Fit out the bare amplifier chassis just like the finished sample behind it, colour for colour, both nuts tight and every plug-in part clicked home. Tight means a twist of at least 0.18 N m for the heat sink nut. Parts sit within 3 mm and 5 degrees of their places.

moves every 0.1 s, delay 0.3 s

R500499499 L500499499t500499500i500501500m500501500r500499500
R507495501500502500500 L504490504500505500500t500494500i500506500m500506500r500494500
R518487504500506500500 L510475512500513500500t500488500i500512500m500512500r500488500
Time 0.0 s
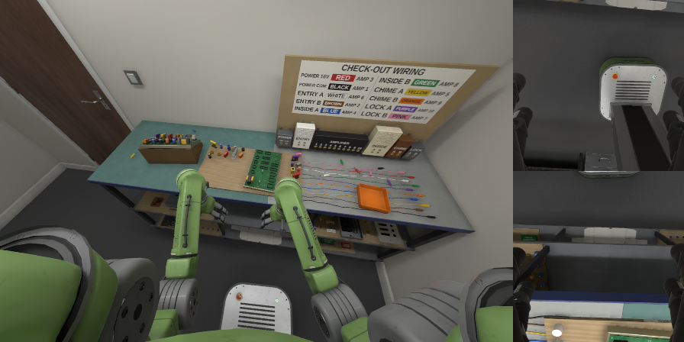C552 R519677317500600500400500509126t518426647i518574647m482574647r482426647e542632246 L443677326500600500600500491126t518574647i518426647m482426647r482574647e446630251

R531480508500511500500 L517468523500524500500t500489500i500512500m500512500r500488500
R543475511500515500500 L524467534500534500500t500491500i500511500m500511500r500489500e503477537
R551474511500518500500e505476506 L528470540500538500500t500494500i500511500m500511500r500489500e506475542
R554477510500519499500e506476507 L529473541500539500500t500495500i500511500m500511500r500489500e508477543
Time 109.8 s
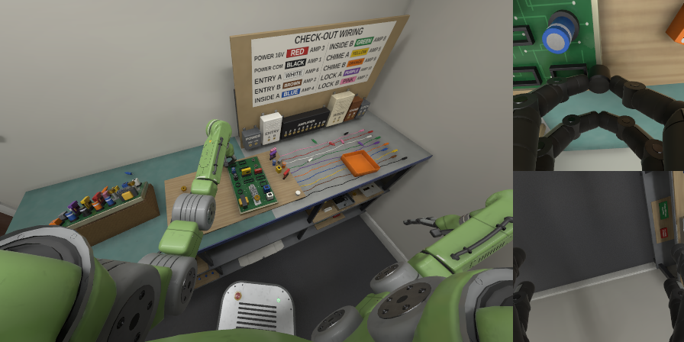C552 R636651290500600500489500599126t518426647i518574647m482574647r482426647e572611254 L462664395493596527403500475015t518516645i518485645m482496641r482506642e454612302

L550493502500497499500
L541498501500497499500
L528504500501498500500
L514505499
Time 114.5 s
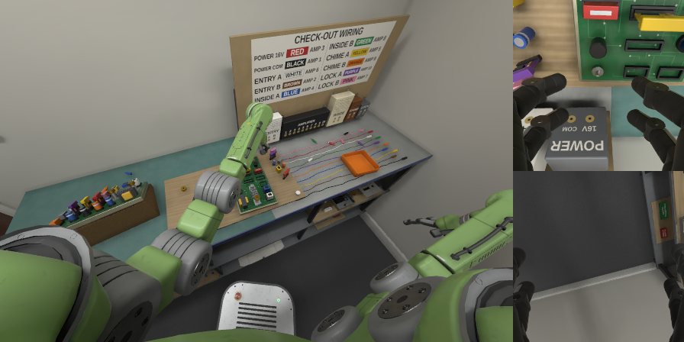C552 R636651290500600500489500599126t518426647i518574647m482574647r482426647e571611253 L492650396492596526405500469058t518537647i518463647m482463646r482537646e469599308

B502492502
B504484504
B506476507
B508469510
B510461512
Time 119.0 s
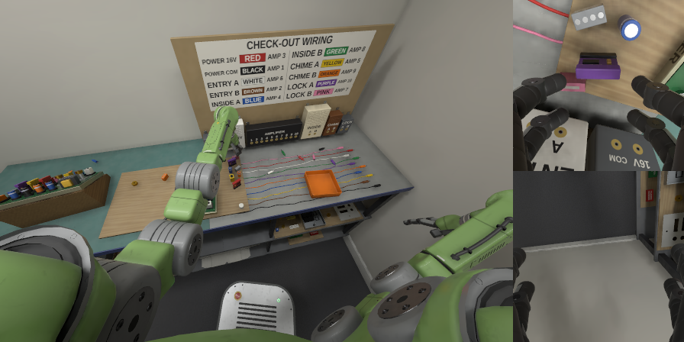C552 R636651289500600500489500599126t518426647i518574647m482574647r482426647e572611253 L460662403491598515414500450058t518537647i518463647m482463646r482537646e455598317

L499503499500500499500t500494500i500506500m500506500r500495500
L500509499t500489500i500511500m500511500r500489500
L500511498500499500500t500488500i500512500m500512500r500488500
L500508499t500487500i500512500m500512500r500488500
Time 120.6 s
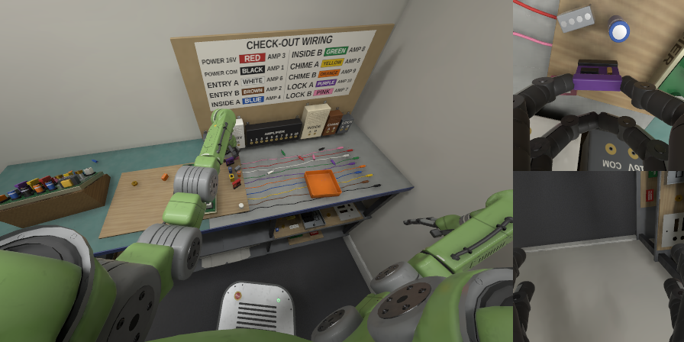C552 R636651289500600500489500599126t518426647i518574647m482574647r482426647e571611253 L455661400492598515411500454037t518525646i518472646m482495640r482505640e452600313

L457484482499511500500
L458493483499511500500
L459501484499511500500
L462508484500511500500
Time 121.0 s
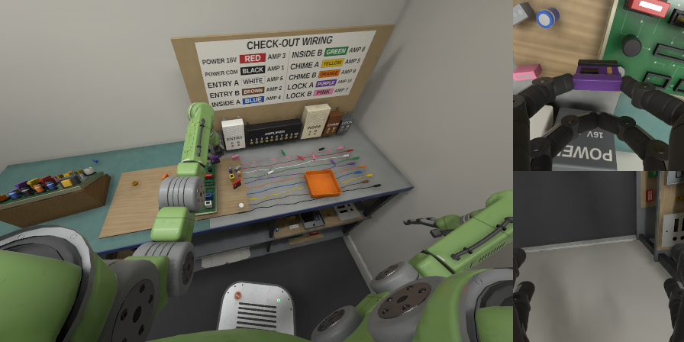C552 R636650290500600500489500599126t518426647i518574647m482574647r482426647e572611254 L437652394495598517405501469037t518525646i518472646m482495640r482505640e443602307

Re500499501 L470512487500508500500e487515492
L483515492500504501500e493512495
L494512496e498507499
L499506498
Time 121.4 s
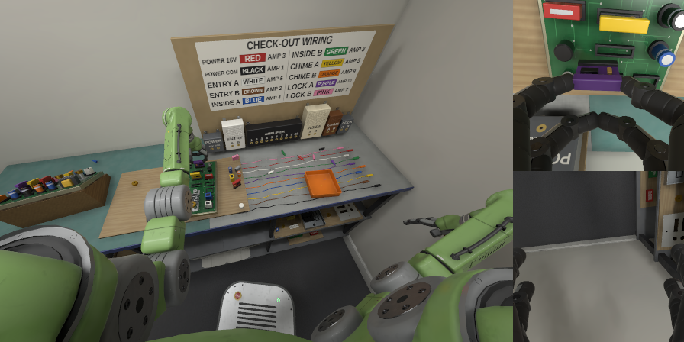C552 R636650290500600500489500599126t518426647i518574647m482574647r482426647e572611253 L422655387498598517401501484037t518525646i518472646m482495640r482505640e436607302

L500501499500500500500
hold
hold
L499500499t501467485i500548474m500521487r500479487
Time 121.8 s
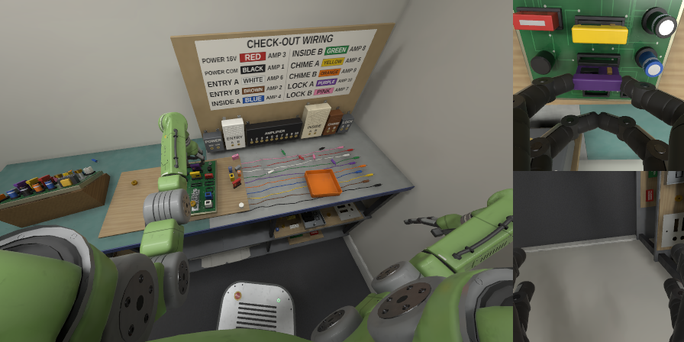C552 R636650290500600500489500599126t518426647i518574647m482574647r482426647e572610253 L420657387498598517401500486037t518525646i518472646m482495640r482505640e436608301

L498500499499500499500t501466484i500550473m500522486r500478486
Lt500465484r500477486
L499501499m500523486
L500504499
L500506499i500549473
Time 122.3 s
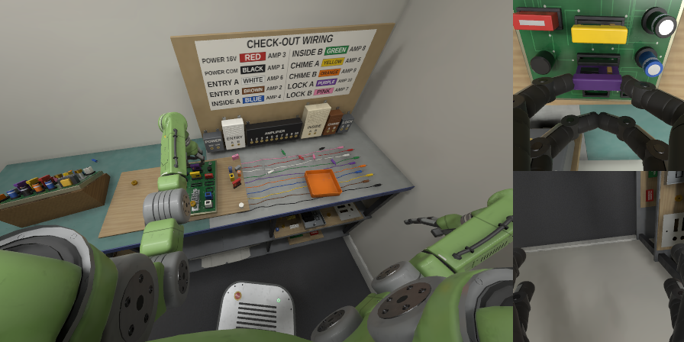C552 R636649290500600500489500599126t518426647i518574647m482574647r482426647e572610254 L420658387499599516401501486037t519525646i518472646m482495640r482505640e435608302

L500507499
L500508498
L500510498
L500512499t501466484i500548474m500522486r500478486
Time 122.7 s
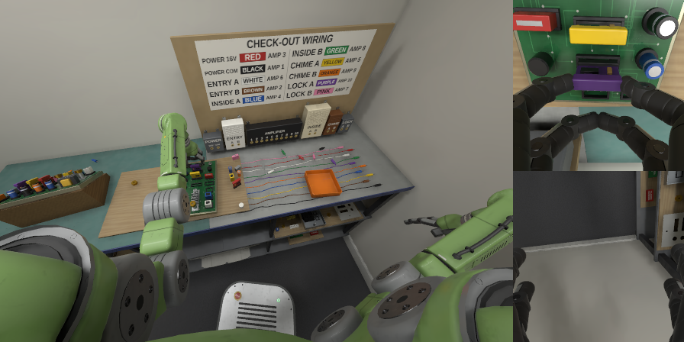C552 R636650290500600500489500599126t518426647i518574647m482574647r482426647e572610254 L420659387499599517401501486037t518525646i518472646m482495640r482505640e435608302

L500513499
hold
L500510498
Li500549474m500523485
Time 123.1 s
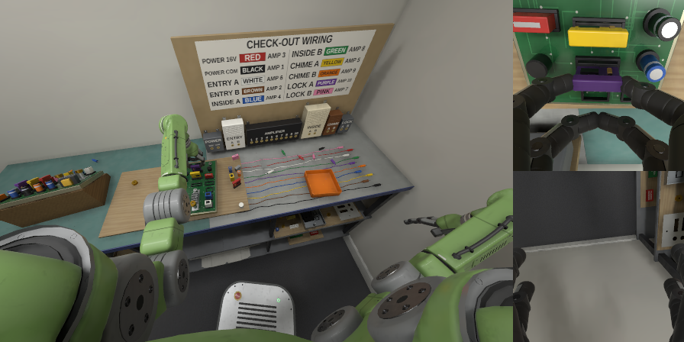C552 R636650290500600500489500599126t518426647i518574647m482574647r482426647e572610254 L419661388499599517401501486037t518525646i518472646m482495640r482505640e435609303

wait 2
L499502499t500482494i500528491m500512494r500488494
L500504498499500500500t499500500i500501500m500501500r500499500
L500504499t500501500i500499500m500499500r500501500
L500503498t500501500i500499500m500499500r500501500
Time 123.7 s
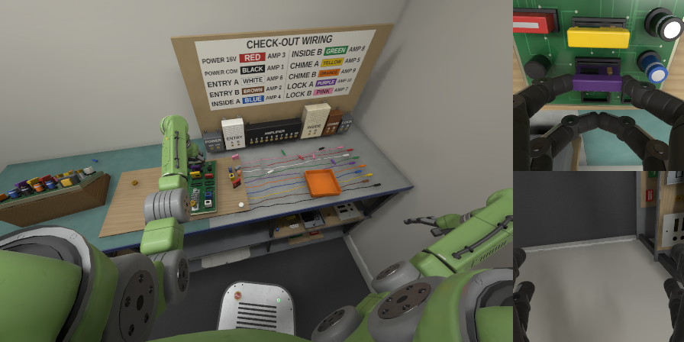C552 R636650290500600500489500599126t518426647i518574647m482574647r482426647e572610254 L419661388498599516401501486037t519525646i518472646m482495640r482505640e435609303

Lt501501500i500499500m500499500r500501500
L500498498501499500500t500502500i500498500m500498500r500502500
L502489499501498500500t500509500i500492500m500484503r500516503
L507480500500495500500t500509500i500492500m500478504r500521504
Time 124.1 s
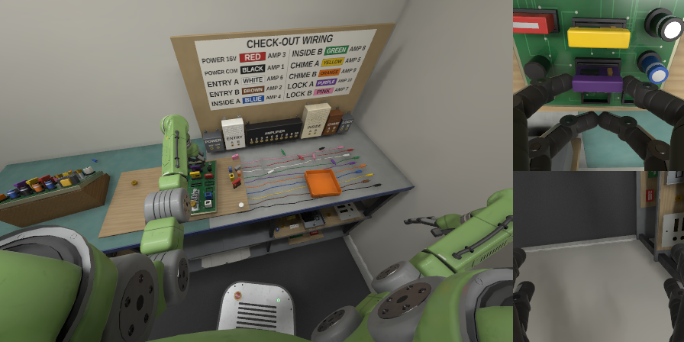C552 R636649290500600500489500599126t518426647i518574647m482574647r482426647e572610253 L420661387498599515401500486042t518528646i518470647m482493641r482507641e435609302

L522483501498485500500t500506500i500496500m500479504r500520504
L536491503497475500500t500499500i500501500m500487503r500513503
L544501504497470499500i500503500m500493502r500507502
L547510504498467498500i500503500r500504501
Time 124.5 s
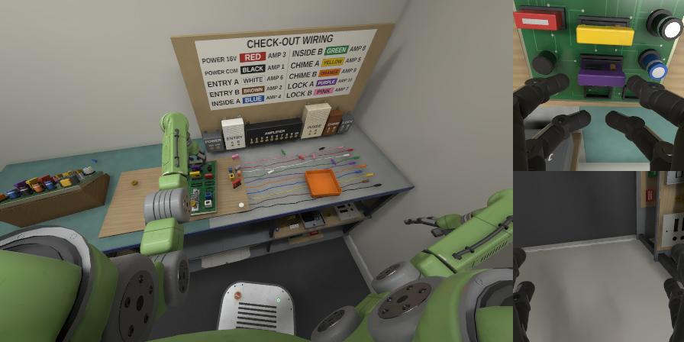C552 R636649290500600500489500599126t518426647i518574647m482574647r482426647e572610253 L422656387497599516402500479057t518536646i518463647m482477644r482523644e438606302

L548516504498466498500m500498500
L546518503498467498500
Re500499501 L538518501499474498500i500501500m500499500e518502511
L527516500500481498500
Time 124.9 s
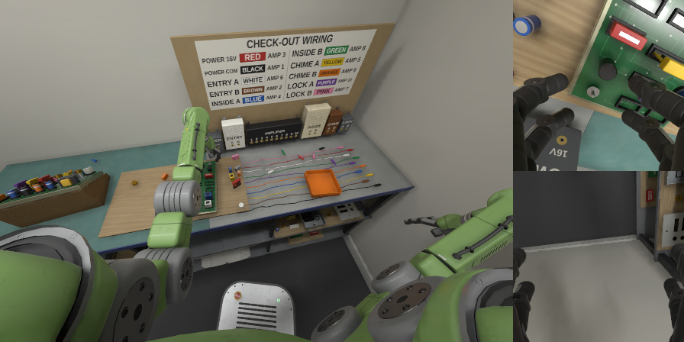C552 R636650290500600500489500599126t518426647i518574647m482574647r482426647e572610253 L442658389493599509423500437053t518534646i518465647m482468647r482532646e447601307

L513509499500490499500
L503502499
hold
hold
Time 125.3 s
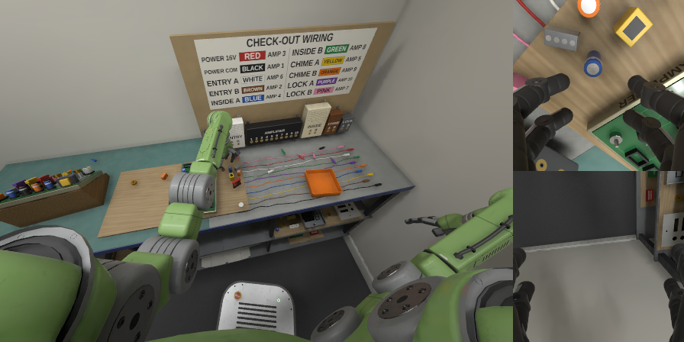C552 R636649290500600500489500599126t518426647i518574647m482574647r482426647e571609253 L457665389492600504450499414052t518534646i518466647m482467647r482533646e453600310

L499503499501500499500t500497500i500503500m500503500r500498500
L499508499t500492500i500508500m500508500r500492500
L499508499t500488500i500512500m500512500r500488500
L499504499t500488500i500512500m500512500r500488500
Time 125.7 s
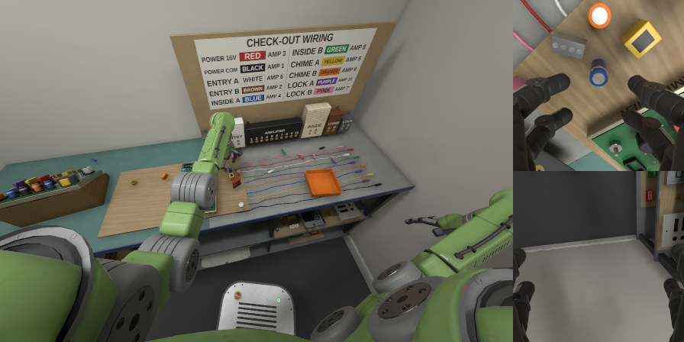C552 R636649290500600500489500599126t518426647i518574647m482574647r482426647e572609253 L457665390492600504450500413051t518534646i518466647m482467647r482533646e453601310

L499502499t500488500i500512500m500512500r500488500
Lt500488500i500512500m500512500r500488500
Lt500496499i500506498m500506498r500494498
Lt500489495i500518493m500517493r500483493
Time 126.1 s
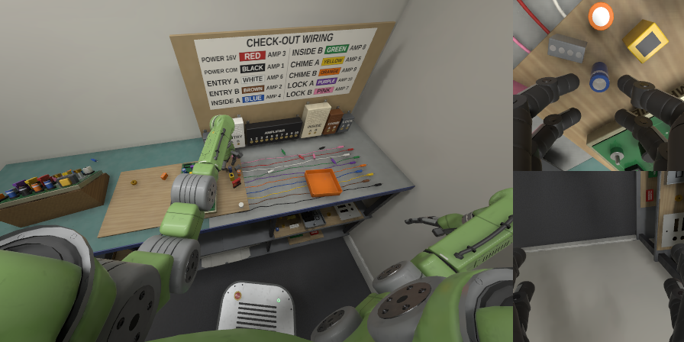C552 R636649290500600500489500599126t518426647i518574647m482574647r482426647e572609253 L457669389493600505450500413027t518521647i518478647m482479647r482521647e453602310

Lt500480489i500530484m500527485r500473485
Lt500474486i500535479m500531481r500469481
Li500534480m500525485r500475485
Li500535480m500525485r500475485
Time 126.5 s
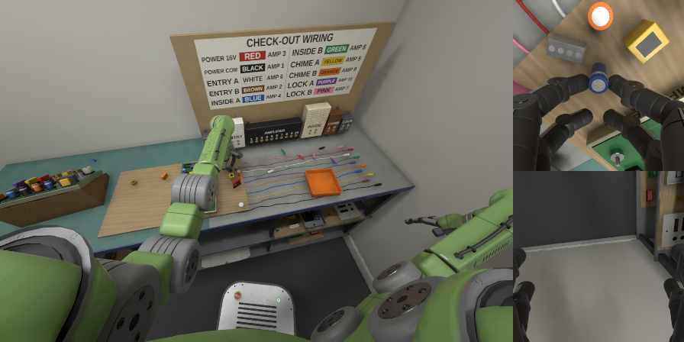C552 R636649290500600500489500599126t518426647i518574647m482574647r482426647e572609253 L457669390493600505450500413013t518514646i518485646m482493643r482507643e453602310

L499499498
Lm500525484
hold
hold
hold
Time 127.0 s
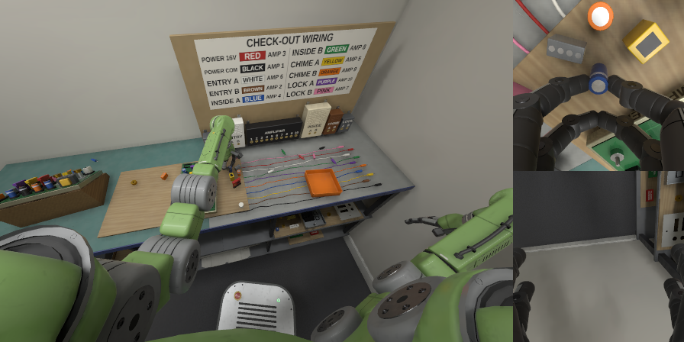C552 R636649290500600500489500599126t518426647i518574647m482574647r482426647e572609253 L457669389493600505450500413011t518513645i518486646m482495642r482505642e453602310

L499497499
L497488497
L492478493
L477472482500501500500e489500484
L461471471500503500500e483505475
L452476464500504500500
